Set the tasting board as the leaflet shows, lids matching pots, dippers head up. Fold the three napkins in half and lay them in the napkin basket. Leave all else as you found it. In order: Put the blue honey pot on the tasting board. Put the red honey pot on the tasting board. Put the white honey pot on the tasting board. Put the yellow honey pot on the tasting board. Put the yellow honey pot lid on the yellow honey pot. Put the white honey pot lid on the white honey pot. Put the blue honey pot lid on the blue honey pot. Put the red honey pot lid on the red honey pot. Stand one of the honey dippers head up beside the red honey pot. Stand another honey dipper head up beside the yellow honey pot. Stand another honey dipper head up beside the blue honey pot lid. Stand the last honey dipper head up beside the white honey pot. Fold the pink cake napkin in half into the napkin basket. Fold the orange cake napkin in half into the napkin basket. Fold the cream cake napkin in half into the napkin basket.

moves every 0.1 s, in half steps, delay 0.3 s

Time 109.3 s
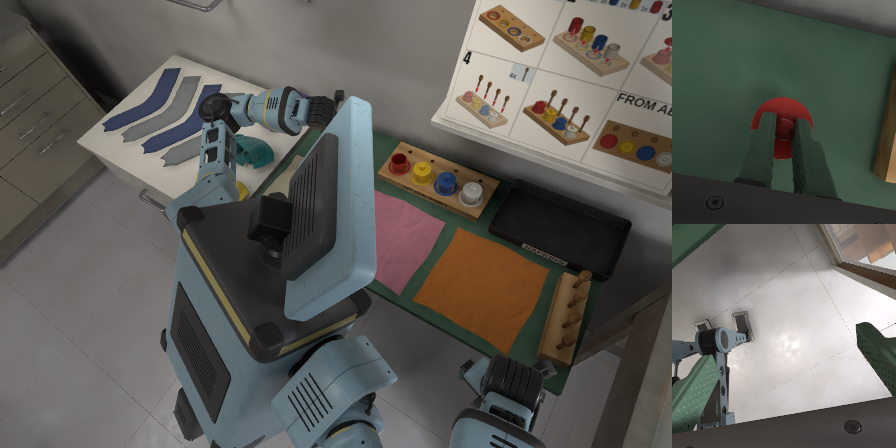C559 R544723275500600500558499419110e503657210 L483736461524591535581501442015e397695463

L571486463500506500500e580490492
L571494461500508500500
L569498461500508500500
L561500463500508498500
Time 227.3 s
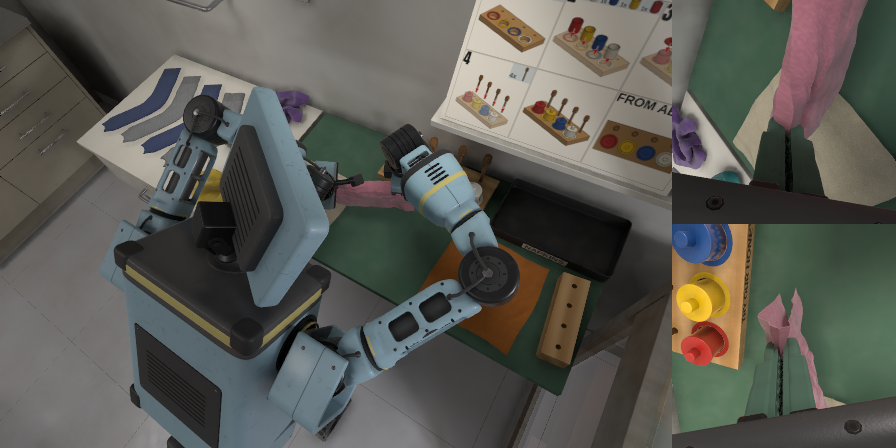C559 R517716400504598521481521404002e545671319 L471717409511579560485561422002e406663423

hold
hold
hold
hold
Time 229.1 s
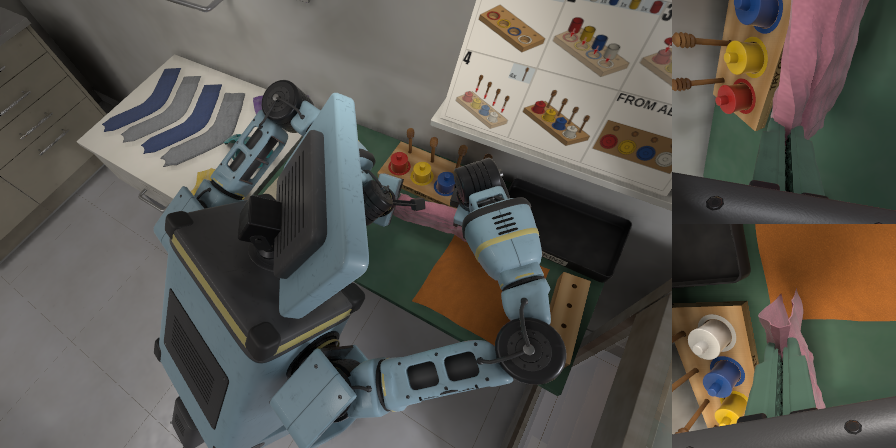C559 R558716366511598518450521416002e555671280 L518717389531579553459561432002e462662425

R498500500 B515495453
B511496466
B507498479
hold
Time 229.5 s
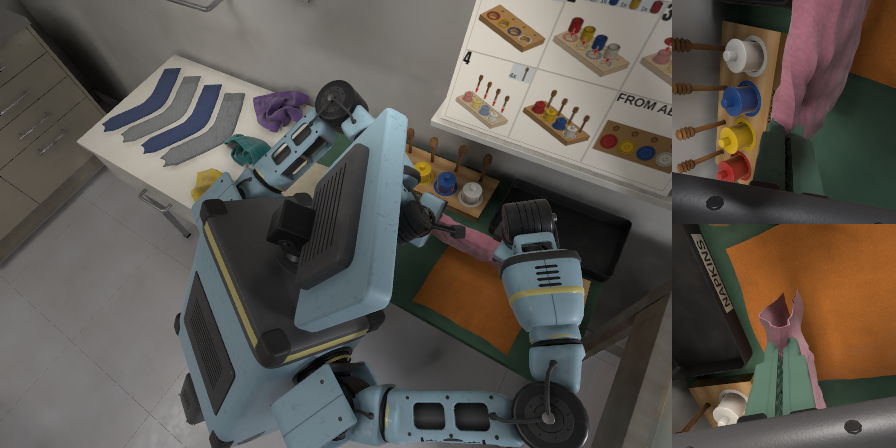C559 R573716343514598516436521426002e555671259 L538717374540579547449562440002e489662419

hold
hold
hold
hold
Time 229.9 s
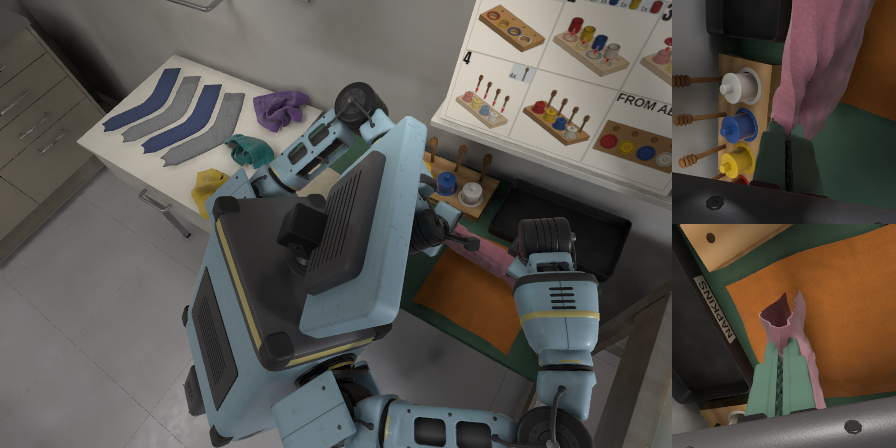C559 R575716339514598516433521428002e555671255 L541717370542579545447562442002e494662417

hold
hold
hold
hold
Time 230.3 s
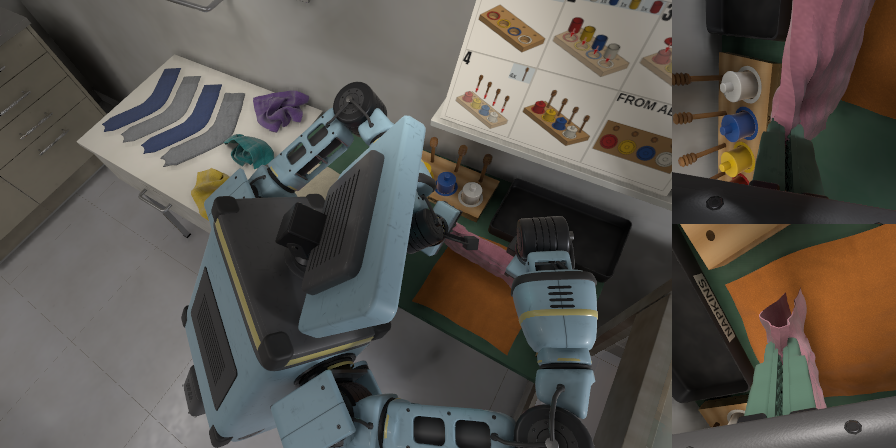C559 R575716339514598515434521428002e555671255 L541717370542579545447562442002e494662417

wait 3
R512500506504496498500 L510500502502496498500
R526500513508494494500 L520500506504494496500
R540502521512490490500 L530500507506490496500
R549500527516488488500 L536498509508488494500
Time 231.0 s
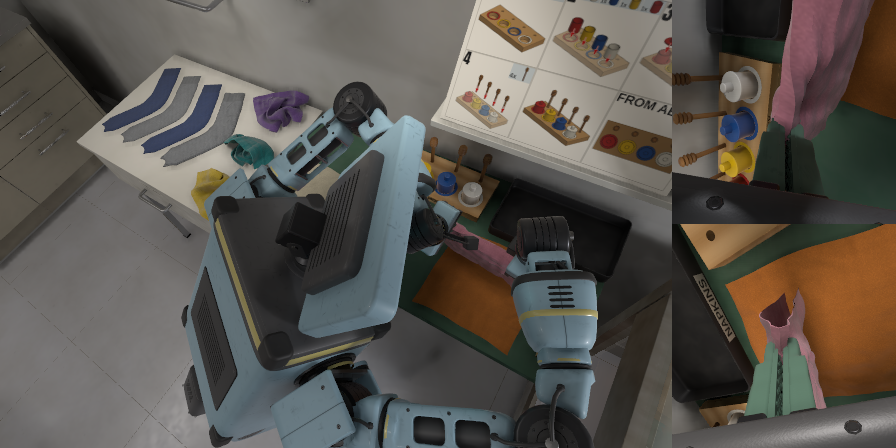C559 R575716339514598516434521428002e555671255 L542717370542579545447562442002e494662417

R553500527518486488500 L540498509510486494500
R555500527520486488500 L540500511510486494500
R555500529518486488500e504516500 L540500509508486494500
R553500529518486486500e504514502 L538498509508488494500
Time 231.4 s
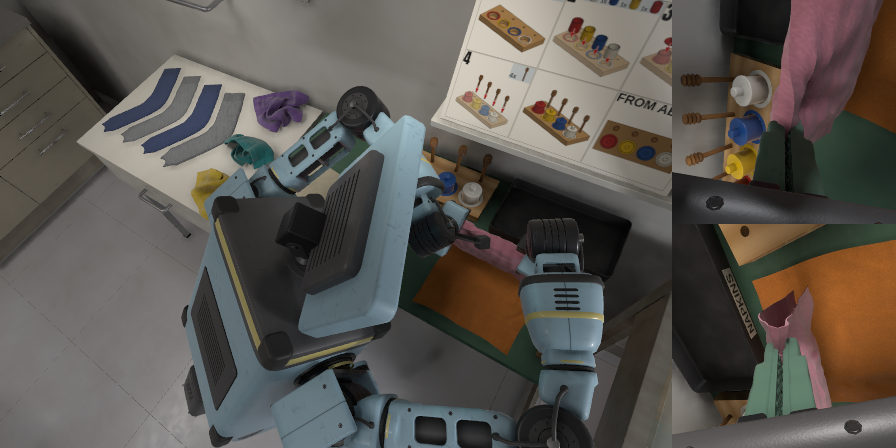C559 R584716343520594526441533426002e556675255 L548716372541575552454567441002e497663412

R551500527518488486500e504516500 L540498511508488492500
R553500525518490488500 L542498511508490492500
R552500523518494490500 L546500515508496496500
R552502521518500490500 L550500519506500496500
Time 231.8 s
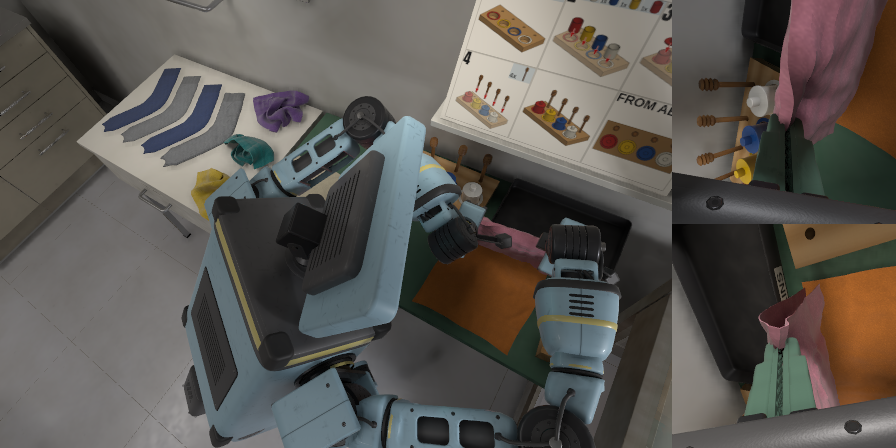C559 R596716349525588541453548426002e557679256 L557716374538569561463572442002e500665406

R550502519518502490500 L552502521504502496500e506506488
R550502519516502488500 L552500521504502498500
R550502519516502490500 L552500521506502498500
R550500517518502490500 L552502519506504496500
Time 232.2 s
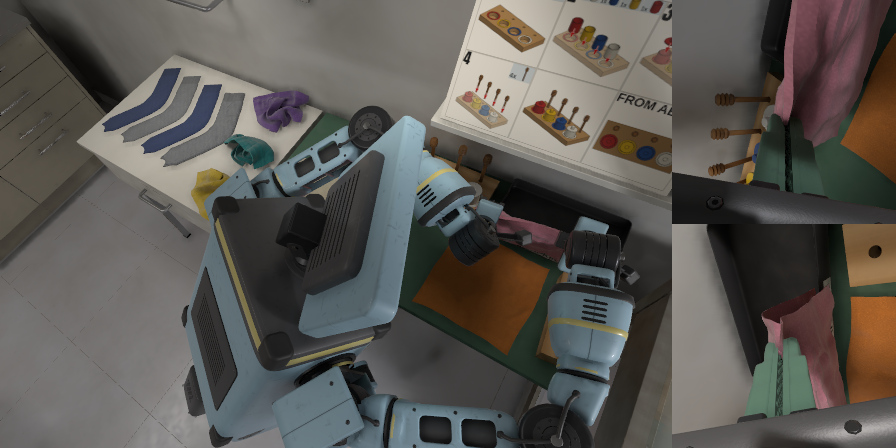C559 R607716354530580552459560431002e559684257 L567716378539565566468576444002e501667402

R546502515516502492500 L548500519
R540500515514502492500 L540498515502502498500
R530500511510502492500e502504510 L532500511502502498500
R522500508508502494500 L524502510504502498500
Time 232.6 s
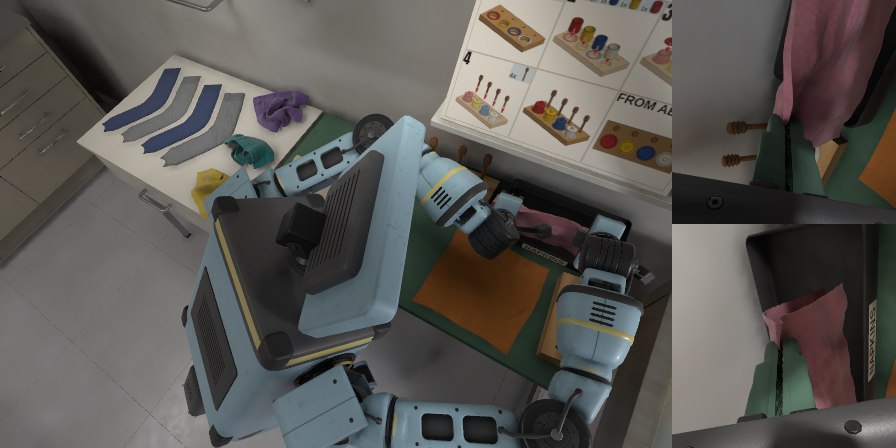C559 R618716358537570561464571440002e560688260 L579717382541562567468579447002e503670399

L512500506
R502502502
hold
R500500500
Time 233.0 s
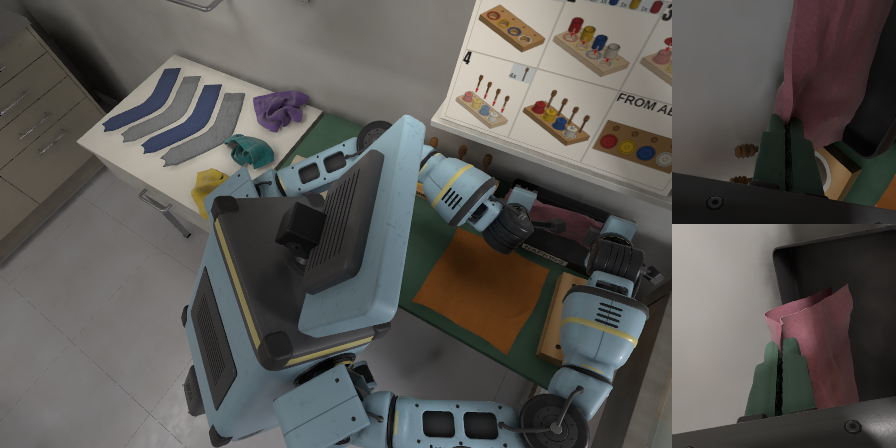C559 R624716360541564565466577445002e560689261 L585717385542560568468580449002e504672397

hold
hold
hold
hold
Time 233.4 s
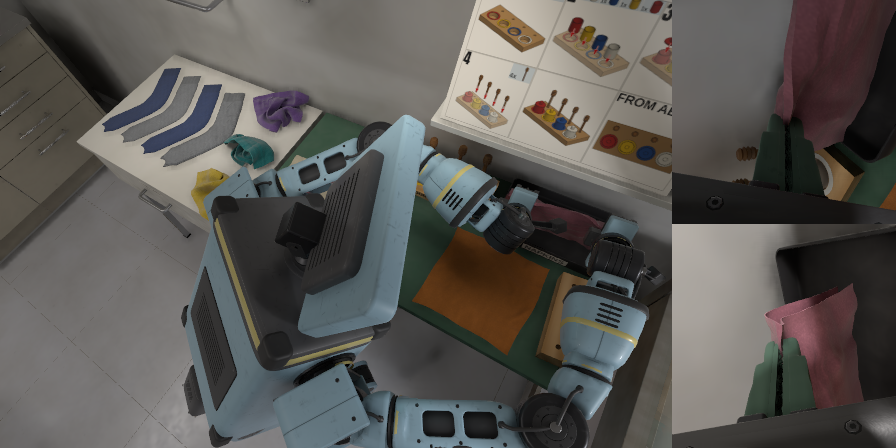C559 R624716360541564565466577445002e560689261 L585717385542560568468580449002e504672397

hold
hold
hold
hold
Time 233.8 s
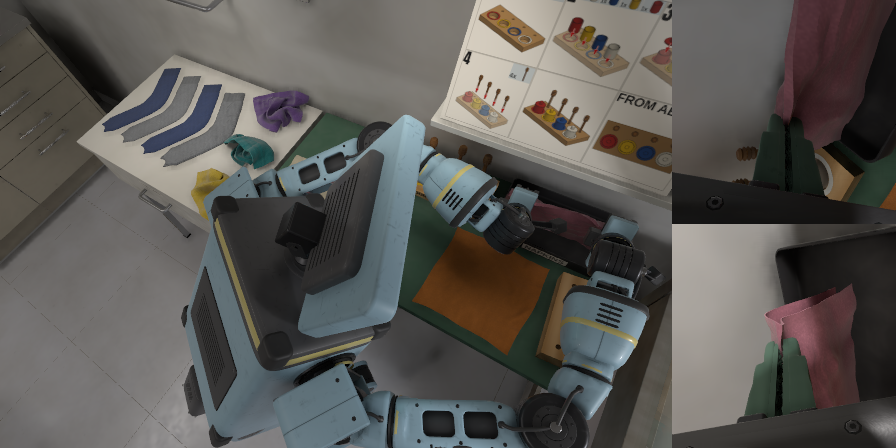C559 R624716360541564565466577445002e560689261 L585717385542560568468580449002e504672397

R506502508502500500500 L506502508
R512504516504502498500 L514504516
R518508522504504498500 L523508526500502498500
R525508526506504496500 L529510531502504498500
R527510529506502496500 L529510535502504498500
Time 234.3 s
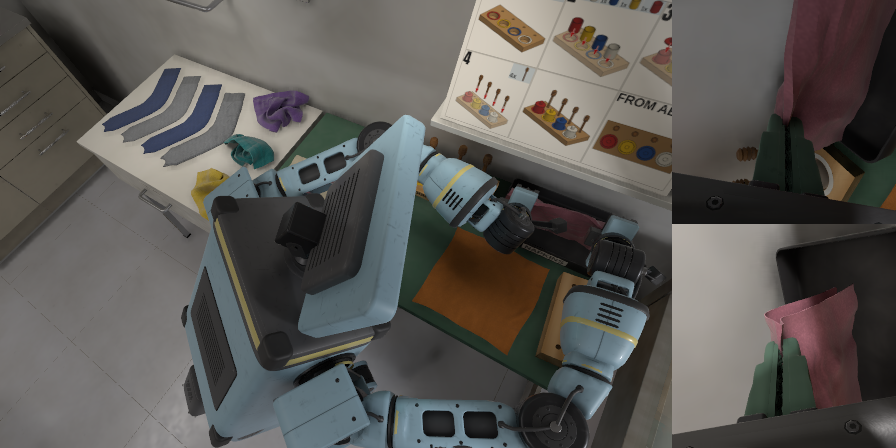C559 R625717361541564565466577446002e560690263 L586717386542560568468580449002e505673397

R527512529506504496500 L529508535502504500500e500508506
R525512531 L527512533e500510504
R523516534 L525516531498502500500e504514504
R523518534498500500500 L523518534
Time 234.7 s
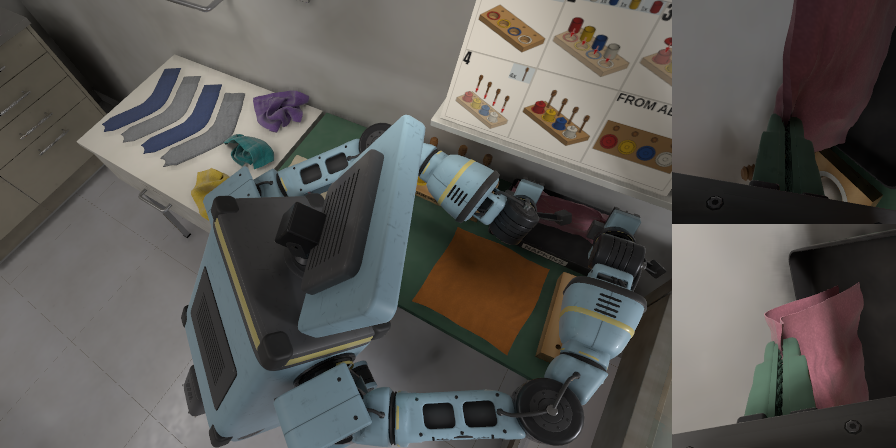C559 R630719367544560567467580450002e561693270 L592719392545559567468581451002e505675399

R523522534 L523520534498500502500
R521520534498500502500 L523520534496500502500
R519522528498500502500 L521522528496500502500
R504524508492500504500 L506524508494500504500
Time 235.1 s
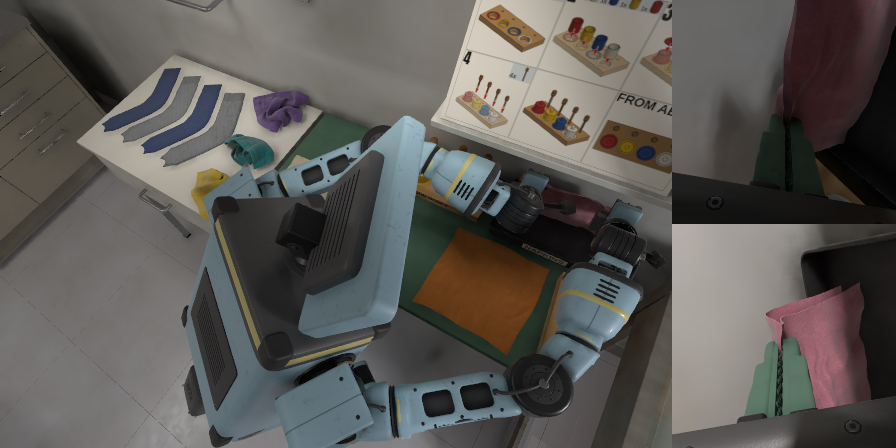C559 R636722374545560566467580450002e560696282 L597723400545560567467580450002e506679400

R490526484488502506500 L490528482490502506500
R481528468488502508500 L479528468488502508500
R479530464488500510500 L477530468486500508500
R479532468486500510500 L479534468486500508500
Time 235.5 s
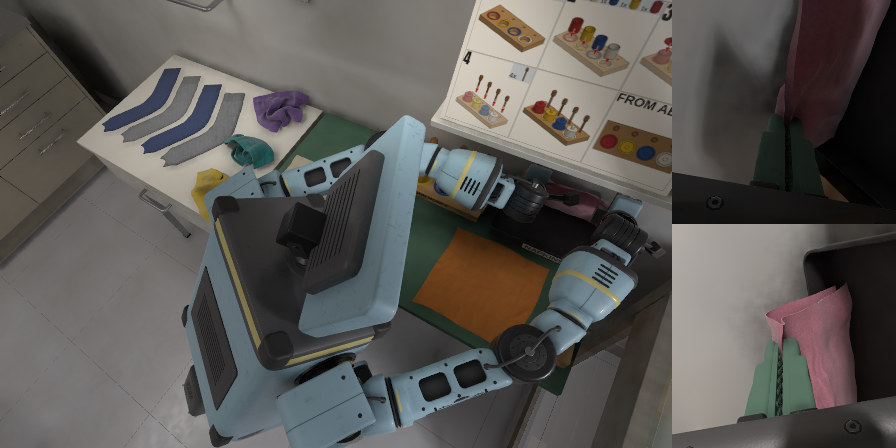C559 R638727378543564564465577447002e558697289 L600728403543564564464577447002e507683400

R479534470486500508500e506494476 L481536470486500510500
R479534470486500508500 L481536470486500510500
R481534468486500510500 L479534470486500508500
R481536472486500510500 L481536472486500510500
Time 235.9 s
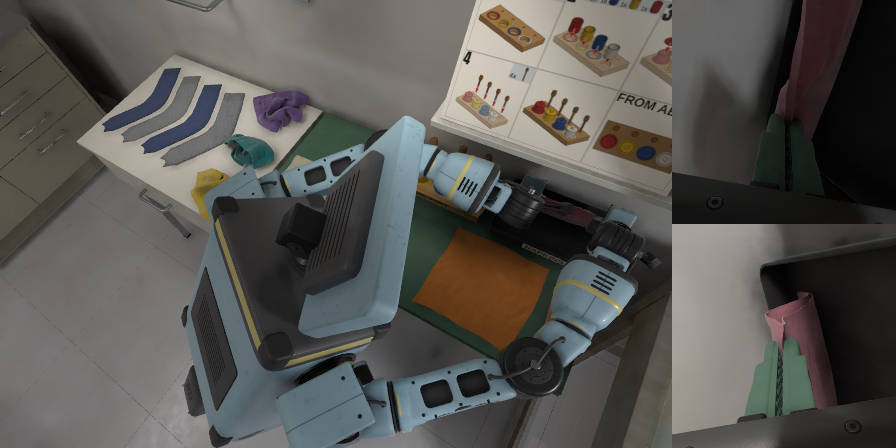C559 R633734371539572557459569440002e560697283 L595735396539572557460569440002e507684401

R481538474486500510500 L481538474486500510500e504510498
R486536476486500510500 L486536478486500510500
R486530480488498508500 L488530480488500508500
R490524486490500506500 L490524486490500506500
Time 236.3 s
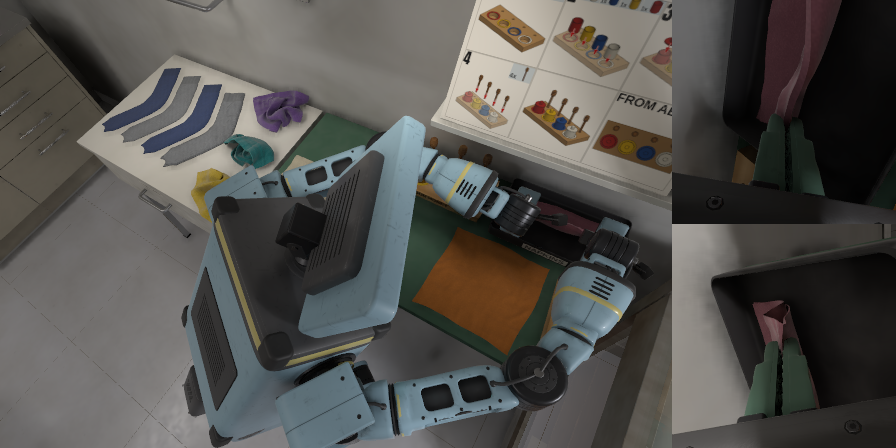C559 R629742365534580549455560434002e560698280 L591742390533581549455559433002e507687402

R494518490492500504500 L492518488492500504500
R496510494 L496510494
R498502498498500502500
hold
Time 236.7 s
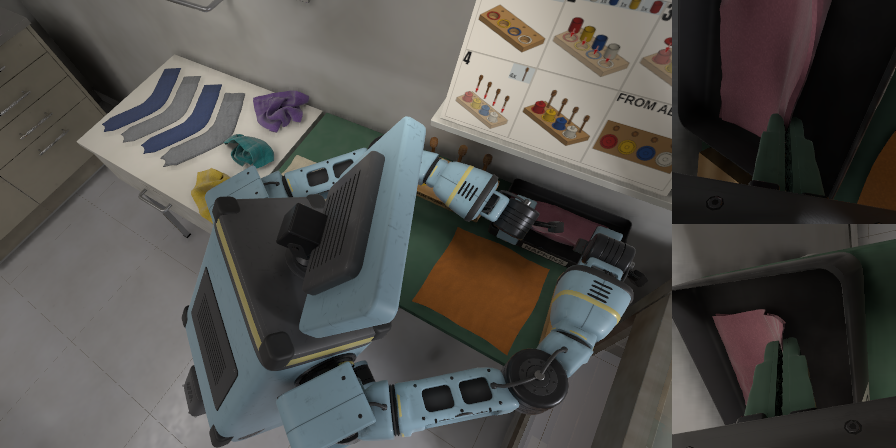C559 R627748361529586543452552429002e560699280 L588748386529586542452551429002e507690402

hold
hold
R500500500500500500510 L500500500500500500510
hold
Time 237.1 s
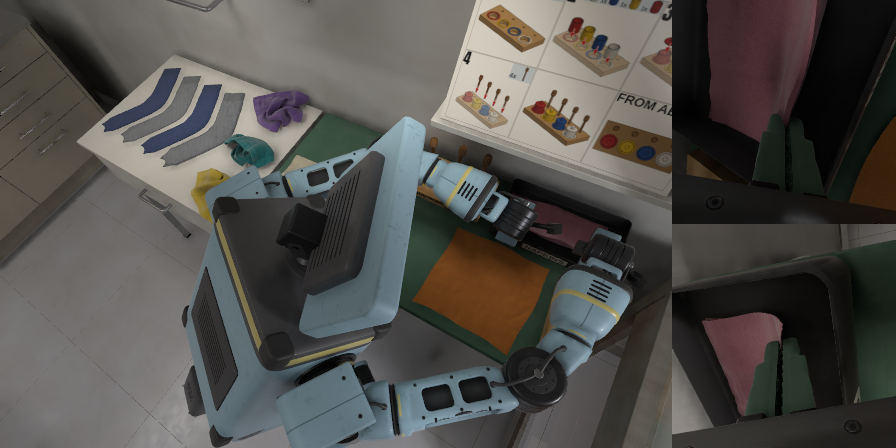C559 R626748360528587542452550428002e560699280 L588749386529586541452550428002e507690402

hold
hold
R500500500500500500512 L500500500500500500512
hold
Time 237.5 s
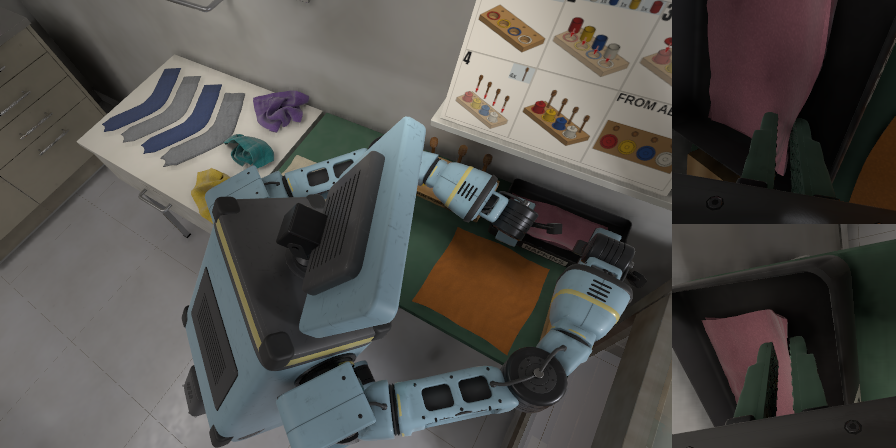C559 R626748360528587542452550428012e560699280 L588749386529586541452550428012e507690402

hold
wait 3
R498492494 L498492496
R494482488 L494482490
R490472482 L490472484
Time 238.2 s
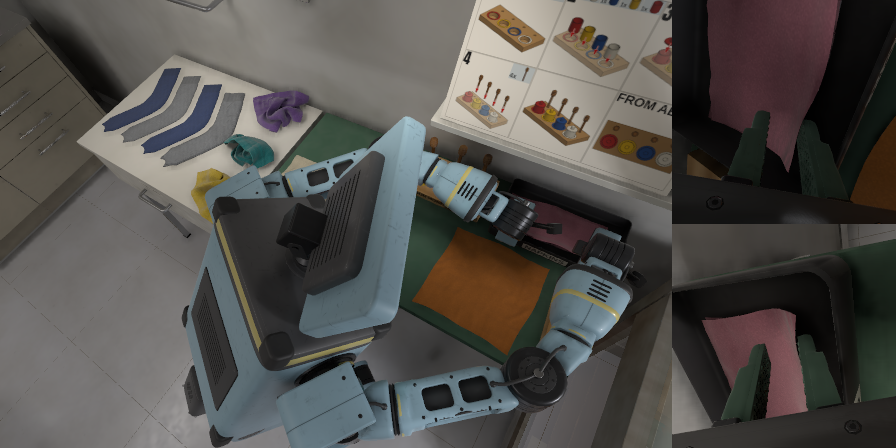C559 R626748360528587542452550428024e560699280 L588749386529586541452550428024e507690403

R486466480500500500503e501474468 L486466480500500502503
R484464480498500500500 L484462480
R484462480496500502500 L482464478498500502503
R484466478494500504500 L482466480
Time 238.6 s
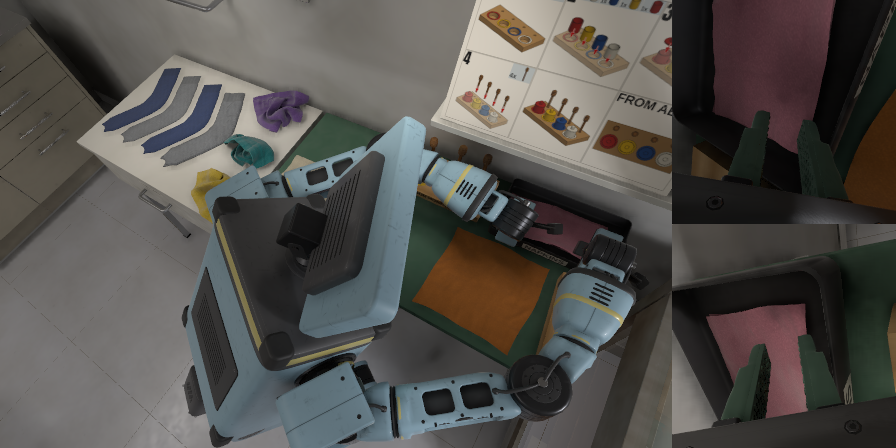C559 R624743357528587542452550428026e561695275 L586744383528587541452550428025e507687402

R486464480496500504500 L484464480498500502500
R486466482496500504500 L486466482498500502500
R486470484496500504503 L486472484
R490478488496500502500 L490480488498500500503
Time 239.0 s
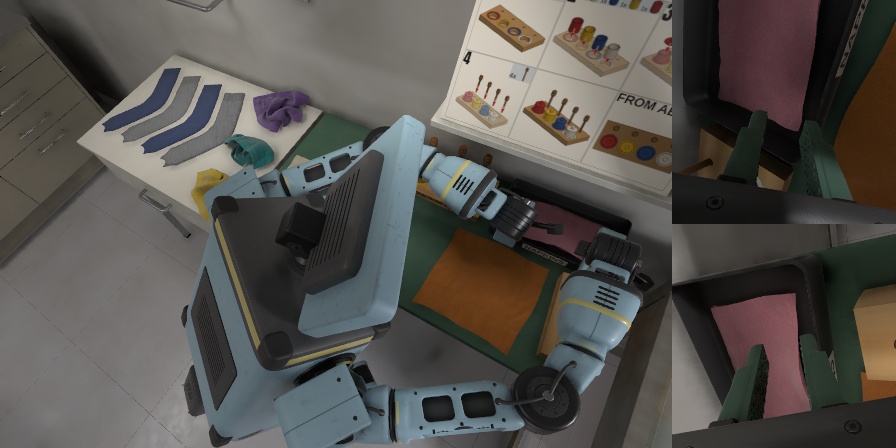C559 R621735353526588539451547427027e560691270 L582736379527587540451549428028e506682402

R492486490 L494484490498498500500
R496492494 L496492494
L498498498
hold
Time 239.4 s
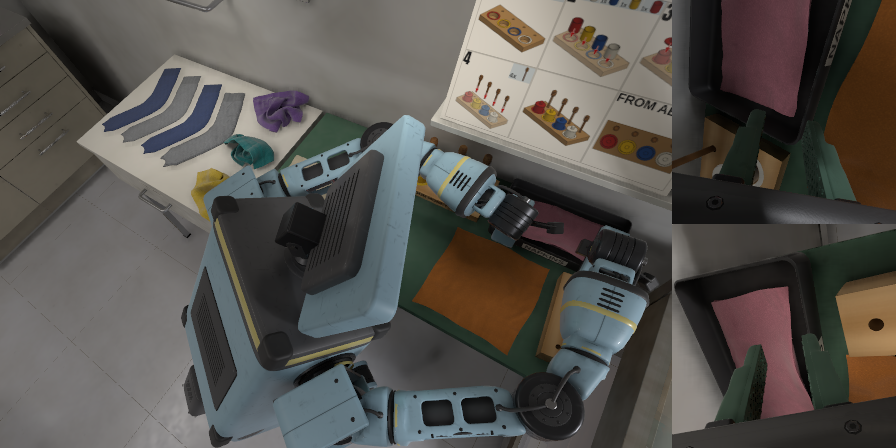C559 R618730350525590537450544426030e560688268 L580731376527588539451547427031e505679402

hold
hold
hold
R488504494496500504503 L488504492498500502500
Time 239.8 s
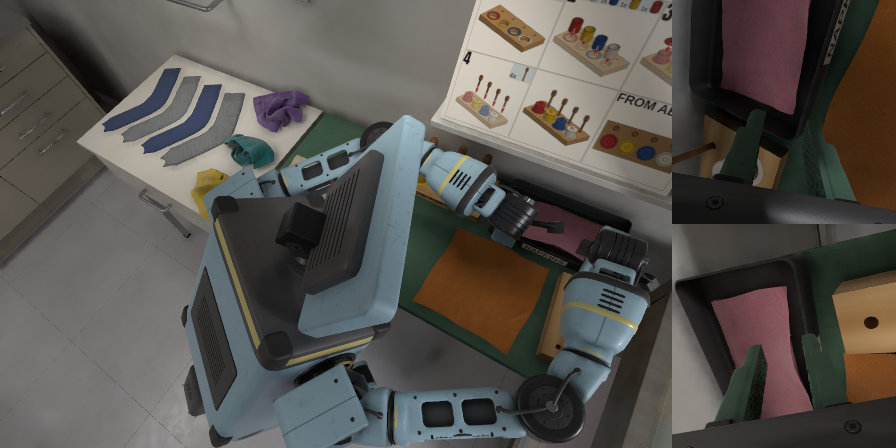C559 R618730349525590537450544426030e560688267 L580730376527588539451547427031e505679402

R474506487490500506508 L476506486494500504507e494492512
R462508479486500508500e498484486 L462510481492500506500
R451510475484500510504 L451512475492500506504
R447512473482500512500 L447514471490500506500
R447514473482500512505 L445514473488500508504
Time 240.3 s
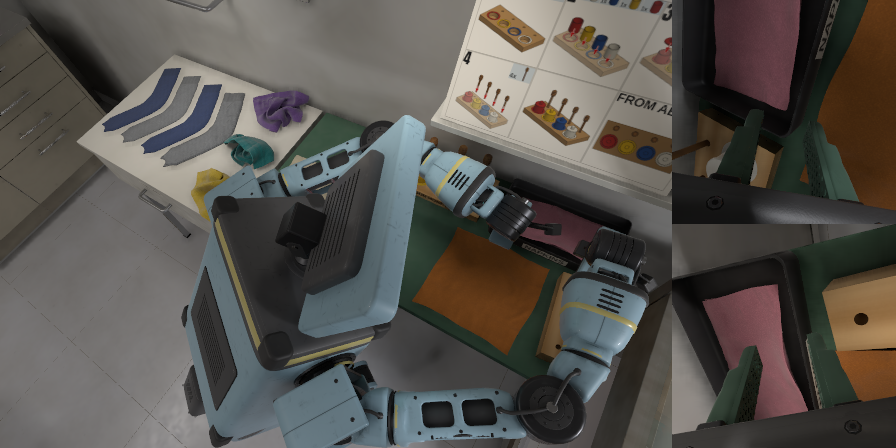C559 R614731348522592533449539424038e560686266 L576731374525590537450544425038e505678404

R445514471482500512500 L445514473488500508500
R443512473484500510503 L443512473486500508504
R441510473486500510500e496488482 L441512473484500510500e493506526
R441510473488500508500 L439512475484500512500e491504526
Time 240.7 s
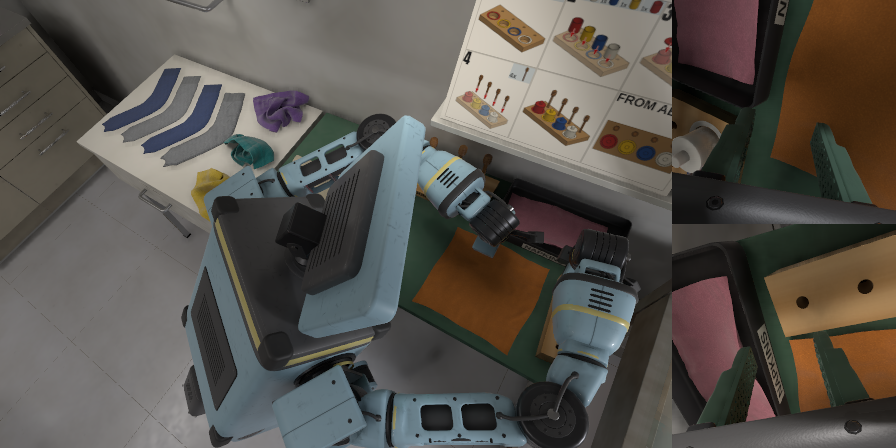C559 R603734342514597521446525420047e559685263 L565734368520593530448536423046e503679410

R443510475488500508500 L443512475482500512500
R448512477488500508503 L450512479482500512503
R460512485488500508500 L460514485482500514500
R472514491490500508500 L470514491482500514500
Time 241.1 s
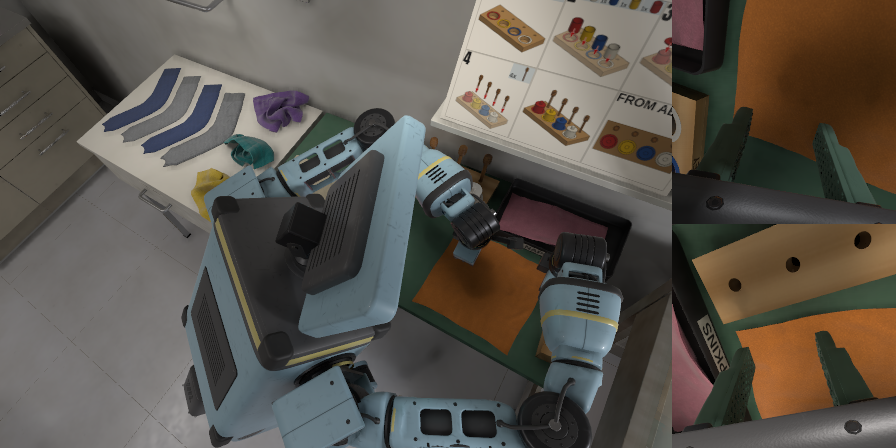C559 R590736336508599511445513418050e559683258 L552737362514597519446523419050e501681416

R478514492492500506500 L478514494484500510500
R482512492494500504500 L482512494486500508500
R486508494494500504500 L484508494488500508500
R490506496 L490506498492500506500
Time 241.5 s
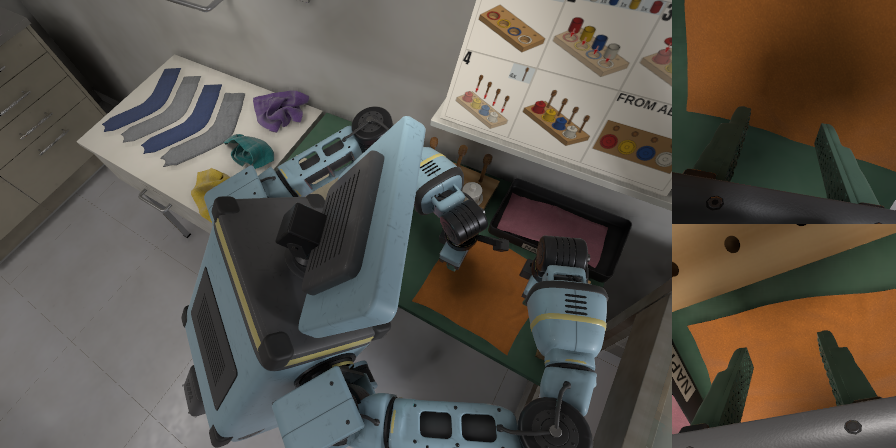C559 R582739333502600503444504417053e559683258 L544739359504600506444507417053e500686421

R496504498498500502500 L496504500
L498502498
hold
hold
